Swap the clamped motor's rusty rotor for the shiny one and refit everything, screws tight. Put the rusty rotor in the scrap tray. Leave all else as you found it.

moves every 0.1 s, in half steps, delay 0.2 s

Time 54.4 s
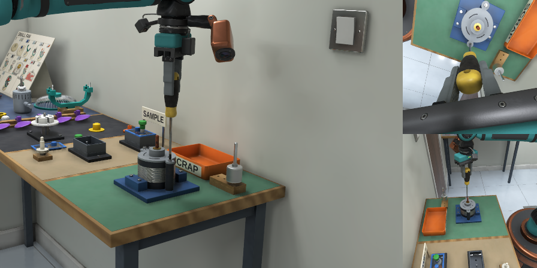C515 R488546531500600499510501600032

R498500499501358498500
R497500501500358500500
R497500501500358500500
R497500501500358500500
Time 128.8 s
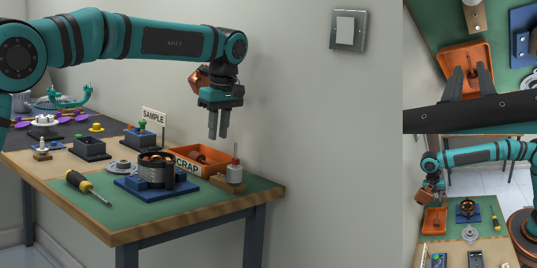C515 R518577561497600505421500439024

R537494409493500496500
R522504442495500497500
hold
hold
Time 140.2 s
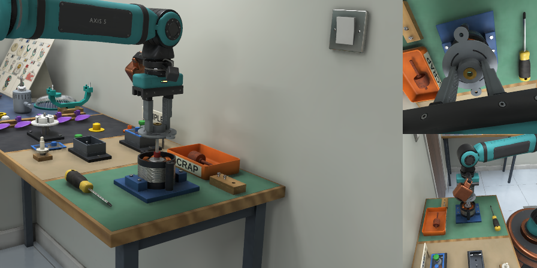C515 R480572541500600500422500437038

R498552499
R498544499
R498534499
R497522501
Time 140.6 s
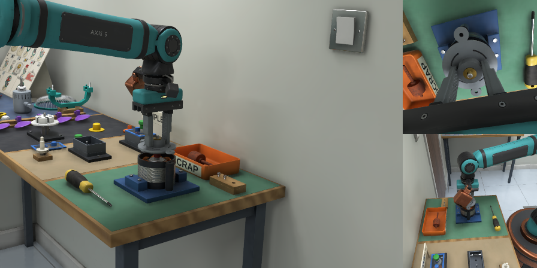C515 R480581541500600500422500437038

R496512499
hold
hold
R498500499500500500516
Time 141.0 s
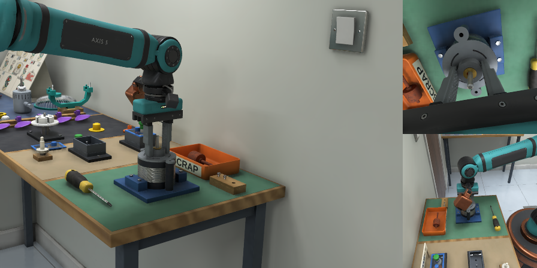C515 R480585541500600500422500437038

hold
hold
hold
R496498499
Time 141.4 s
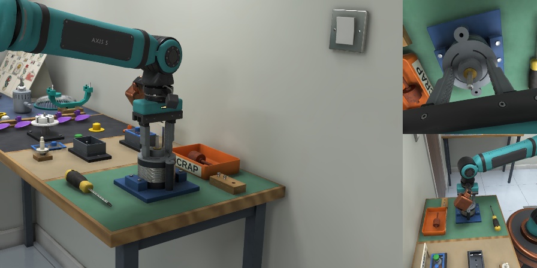C515 R480585541500600500422500437054

R496484499
R496466499
R497444501
R500430500
R509426501
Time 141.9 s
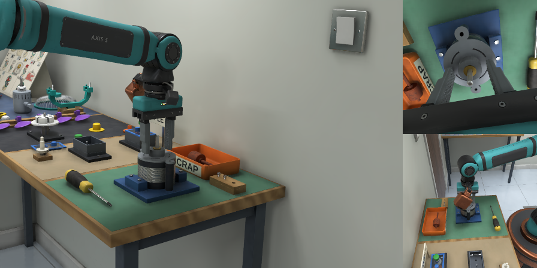C515 R480581541500600500422500437054

R524432504500500500466
R558454510
R591478515
R616510517
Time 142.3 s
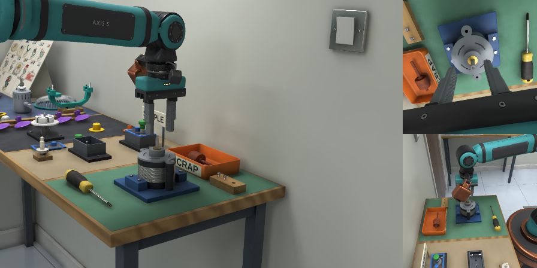C515 R484569542500600500422500437025

R622534519
R618560518
R609580517
R600596516
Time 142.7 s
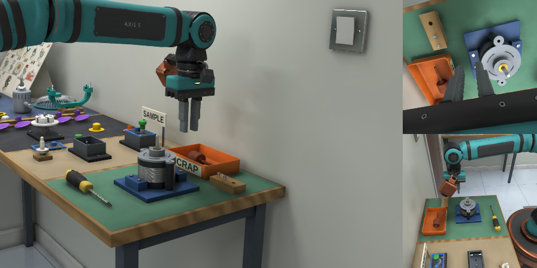C515 R503573545499600500422500437020

R589602514
R565590510499502497500
R540570505
R516540501
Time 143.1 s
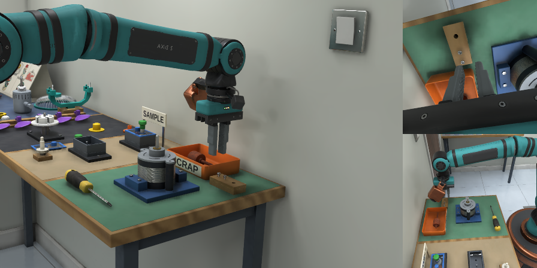C515 R519589547500600500422500438020

R503518499
R498506499
hold
hold
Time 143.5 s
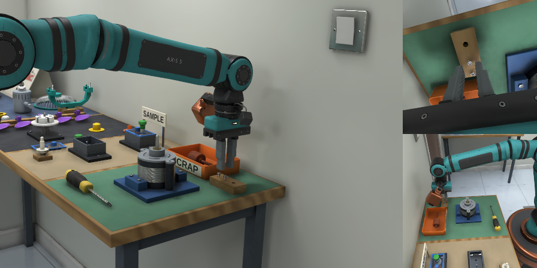C515 R521595548500600500421500438020

hold
R498514499
R498528499
R498534499
R498526499
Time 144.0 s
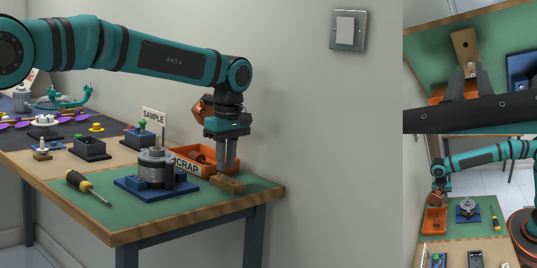C515 R521597548501600500422500438020

R498514499
hold
hold
hold
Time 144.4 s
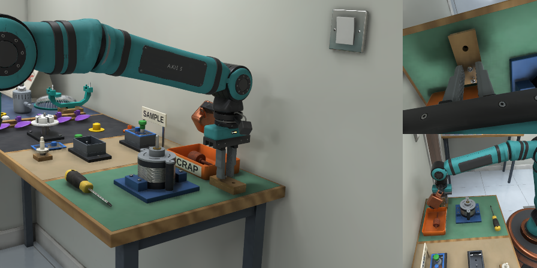C515 R522600548501600500422500438020

R496500499500500500480
hold
hold
hold
R498496499
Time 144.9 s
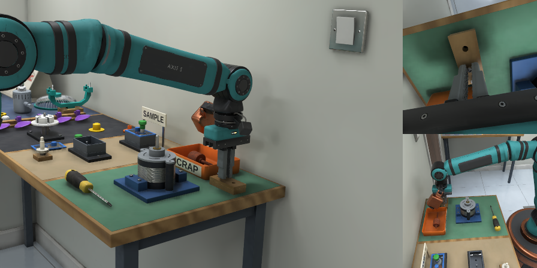C515 R521600548500600500422500438008

R498484499
R498466499
R496444499
R489430495
R468426486
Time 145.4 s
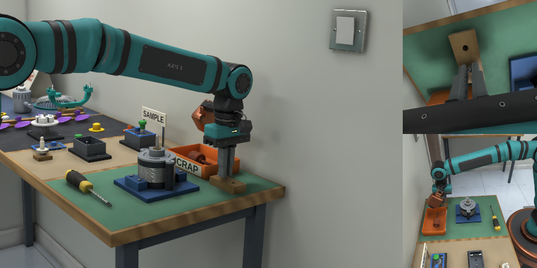C515 R522597547500600500422500438008

R442428471
R412436456
R391444444
R376456437
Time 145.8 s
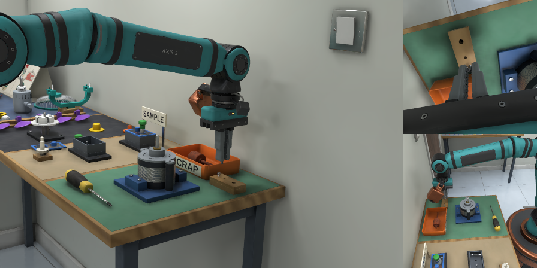C515 R516586545501600500422500438008

R374468437
R390478446
R415486458
R450494474
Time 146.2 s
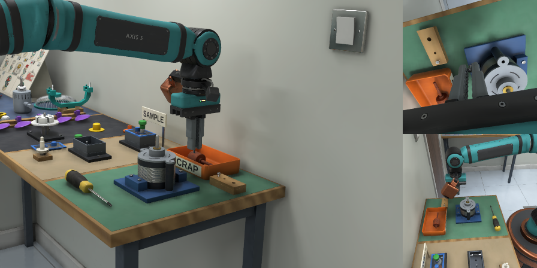C515 R497579535501600500422501438008

R474498488
hold
hold
hold
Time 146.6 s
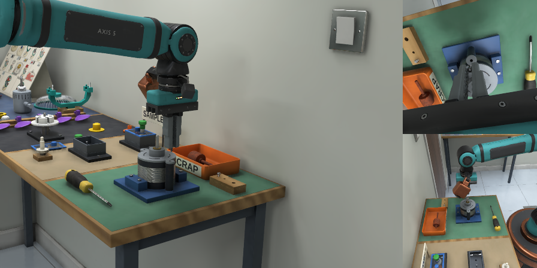C515 R489577531500600500422500438008

R497514498
R496528499
R496536499
R496534499
R497526498
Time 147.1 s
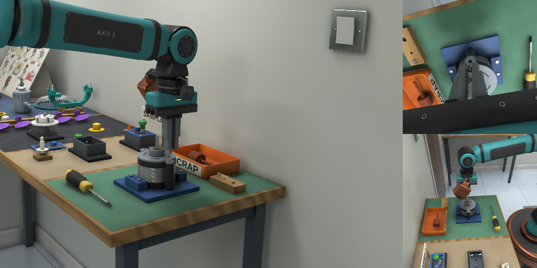C515 R488580531500600500421500438008

R497520498
hold
hold
hold
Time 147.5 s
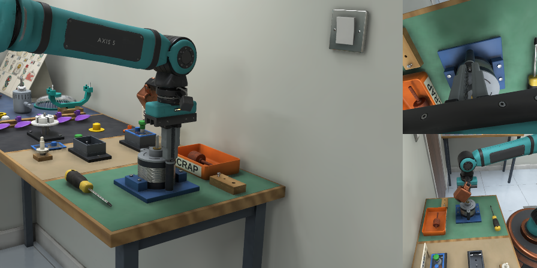C515 R488585531500600500422500438008

R497500501
hold
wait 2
R498498499500500500516
hold
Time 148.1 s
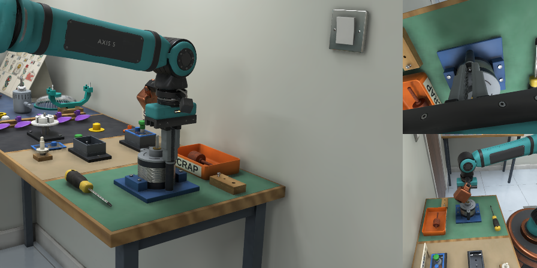C515 R488585531500600500422500438008

hold
hold
R496498499
R496484499
R497468501
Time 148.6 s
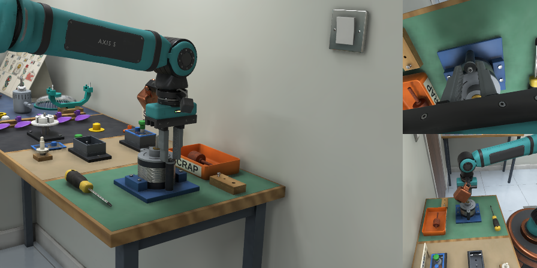C515 R488585531500600500422500438024

R502452504
R512448511500500500496
R536470529
R563500547
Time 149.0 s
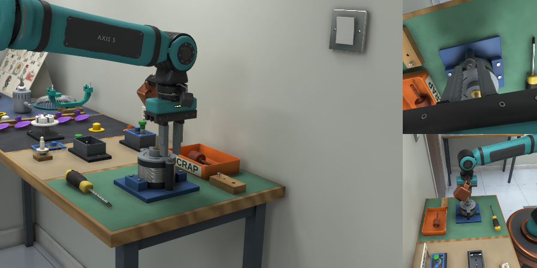C515 R489580531500600500422500438024

R585536564
R596558572
R597570574
R595576571
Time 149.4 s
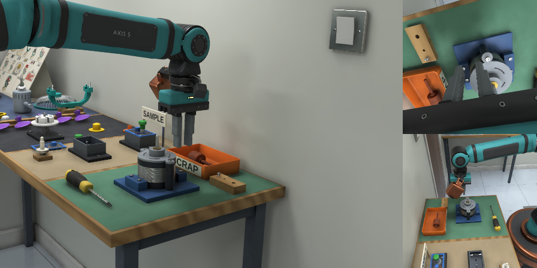C515 R499580539500600499421500438020

R578568559
R559554544
R534530525
R514512512
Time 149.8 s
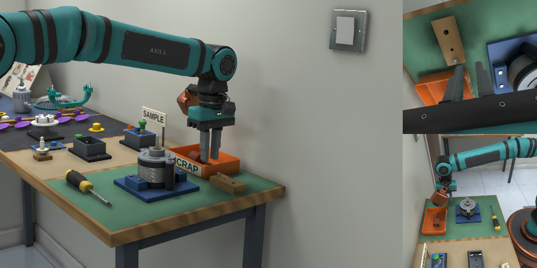C515 R515592550500600499421499438020

hold
hold
R498516499
R498530499
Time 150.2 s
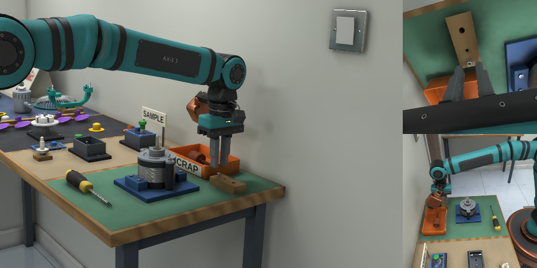C515 R518595552500600500421500438020

R498534499
R498526499
R498514499
hold
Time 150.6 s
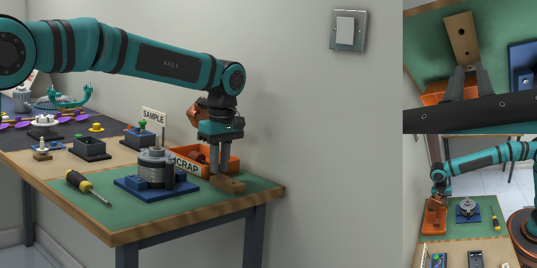C515 R518599552500600500421500438020

hold
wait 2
R497500501500500500480
hold
hold
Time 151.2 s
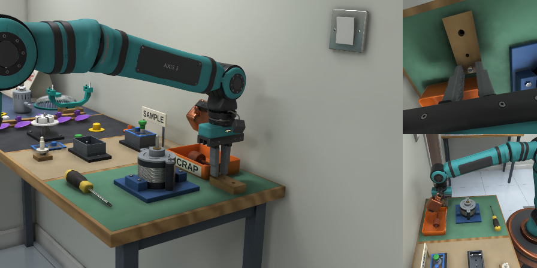C515 R518600552500600500422500438020

hold
R497490498
R497476498
R496454499
R493436500
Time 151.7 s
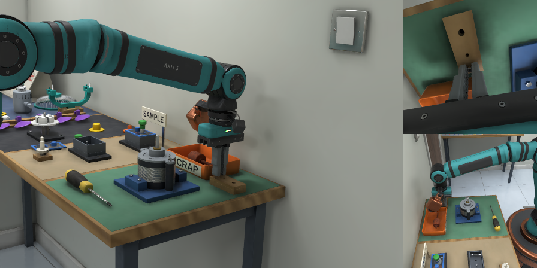C515 R518600552500600500422500438008

R480424501
R457420500
R425422498
R397428496
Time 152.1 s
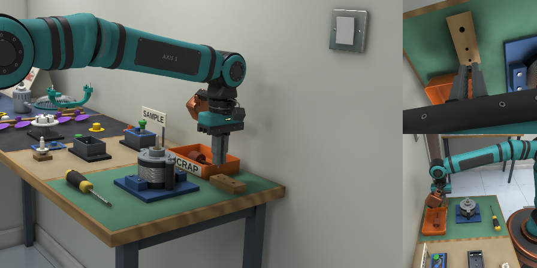C515 R517590552500600500421500438008

R377440497
R367454498
R361472499502500501500
R360488498
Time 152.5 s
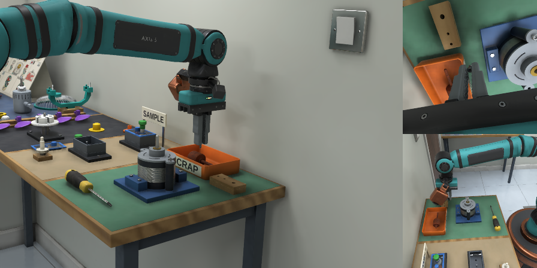C515 R501578552501600500422500438008

R370500497
R391508497
R425510498
R458506498
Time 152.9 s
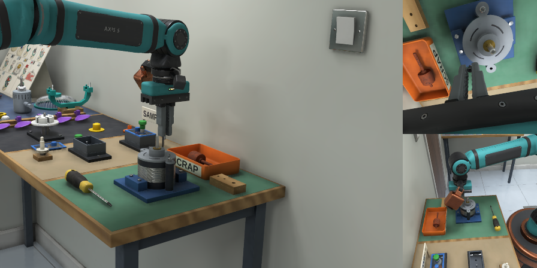C515 R479576552501600500422501438008

hold
hold
hold
R497514501
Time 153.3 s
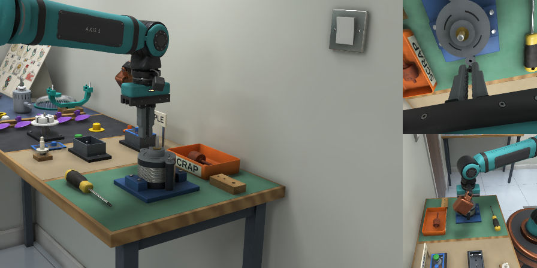C515 R472577552500600500422500438008

R497528501
R497538501
R497536501
R496526499
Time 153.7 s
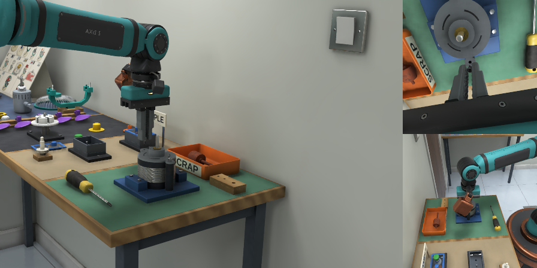C515 R472581552500600500422500438008

R496520499
hold
hold
R498500499
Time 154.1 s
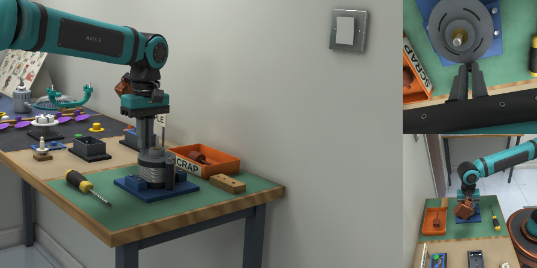C515 R471585552500600500422500438008

hold
hold
R497500501500500500516
hold
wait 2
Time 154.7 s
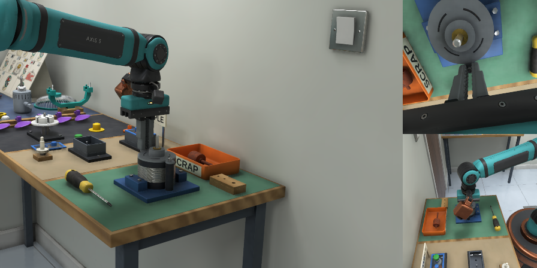C515 R472585552500600500422500438018

R497492498500502500500
R494476498500508500500
R481468497504530501526
R462472496511566505500
R446484495518600505500
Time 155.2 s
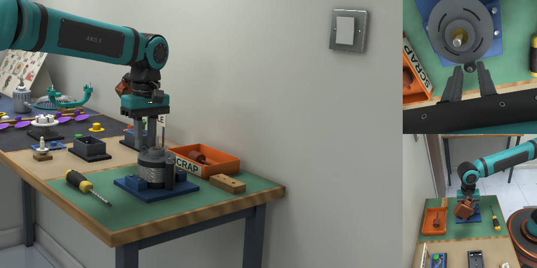C515 R471583552500600500420500440024

R438496492523622506500
R437502494523628501500
R440504493523626498500
R444504494522620496500
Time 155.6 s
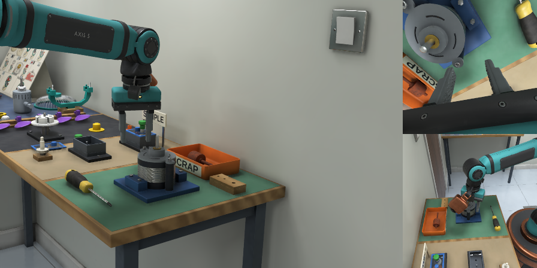C515 R463580551500599510400501490050

R448506492520614492500
R450508488519608489500
R453508488516606487500
R454508486513604484500
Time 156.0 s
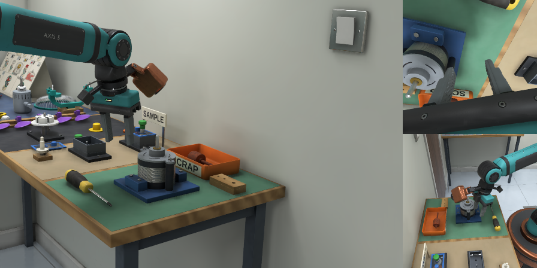C515 R455581550513598518417501556050

R454510486510604485500
R452512485507604483500
R452514482505606482500
R450516481502608479500
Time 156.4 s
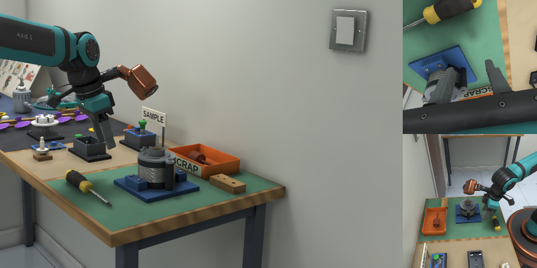C515 R448583548530594512462500593050

R448518477499612480500
R440518474494620479500
R437518472491620482500
R441516477488608485500
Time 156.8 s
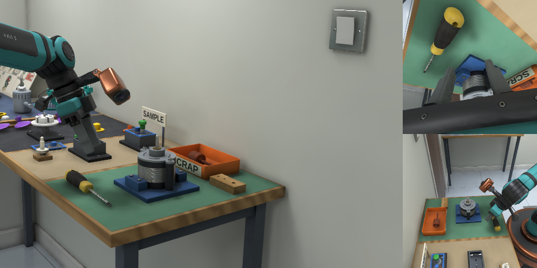C515 R440585545542590491523499597050

R453512481489582488500
R472506488492550494500
hold
R494500498
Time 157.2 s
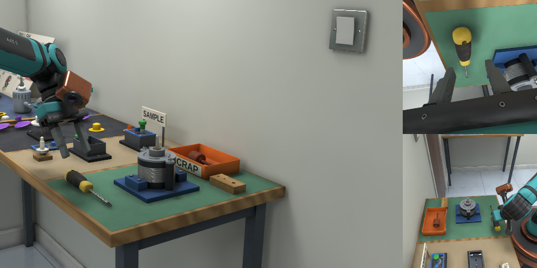C515 R431588541537585463572499569050

hold
hold
hold
hold
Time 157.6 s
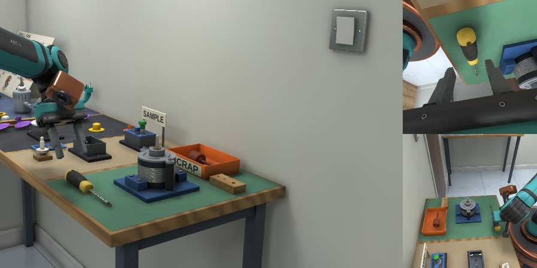C515 R430588541534585460576500564050

hold
R496502499
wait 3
R503516499500502500494
R507536497
R508556498
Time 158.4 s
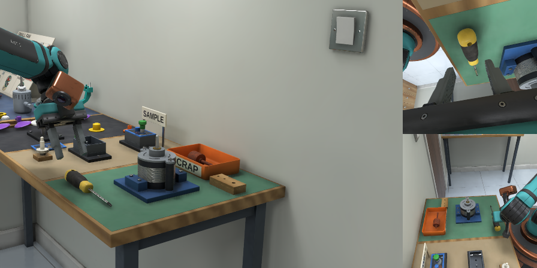C515 R430588541534585460576500565050

R503568499
R498566499
R498558499
R497542498
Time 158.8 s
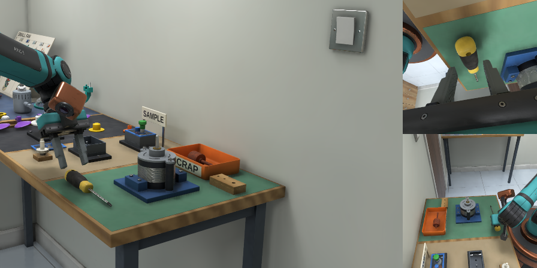C515 R431597541534585459577500564044

R497528501
hold
hold
hold
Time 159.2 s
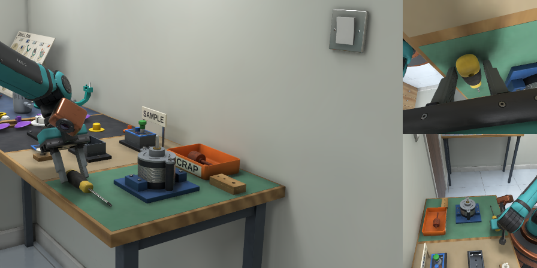C515 R431604541534585459577500564044

R498500499
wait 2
R497500501500500500497
hold
R497500501500500500497
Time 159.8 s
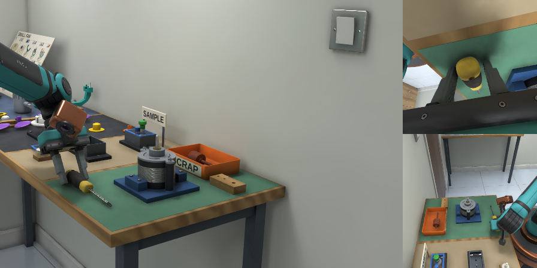C515 R431604541534585459577500564041

hold
R497500498501500498497
hold
R497500498500500500497
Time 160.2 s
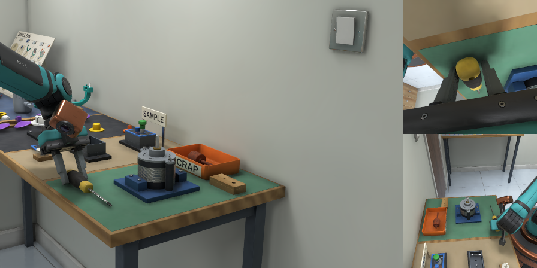C515 R431604541534585459577500564035

hold
R497500501500500500497
hold
R498488499505500503500
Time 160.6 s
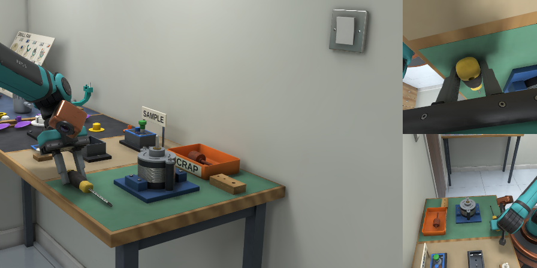C515 R431604541534585459577500564033

R499468497516500513500
R504436491533500527500
R511404483550500541500
R519386472560500550500
